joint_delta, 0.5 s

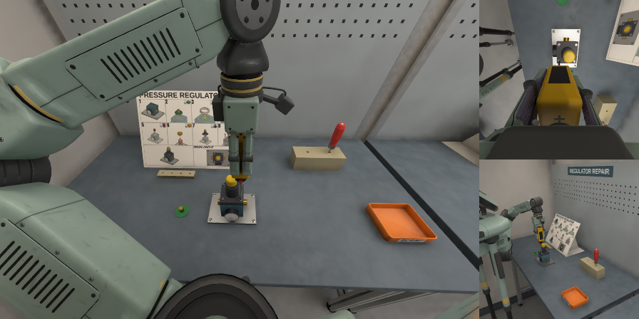R joints -50 117 47 118 44 108 23, 486 -114 245, 0 0 -100, 94 -35 0, 41. Torso joints 598. Base. Camera 235 -26 484, 70 -24 -67, -32 -95 0

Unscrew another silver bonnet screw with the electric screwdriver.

R501496506506505495500491 B500500500
